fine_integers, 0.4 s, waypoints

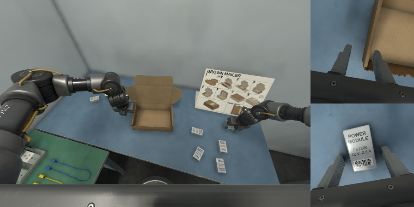R 499 -517 18, 22 -5 -98, -22 -98 0, 70. L 532 169 139, 25 -2 -97, -7 -100 0, 40. Base. Head 0 52. Camera 125 0 752, 62 0 -79, 0 -100 0
49896,-51730,1788,30778,-3389,3451,7015,53163,16910,13876,31066,-1068,3973,4021,0,0,0,14,9068

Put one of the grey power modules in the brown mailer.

49879,-51721,1727,30777,-3388,3453,5616,53148,16904,13877,31042,-1045,4027,4021,2,0,0,10,9061
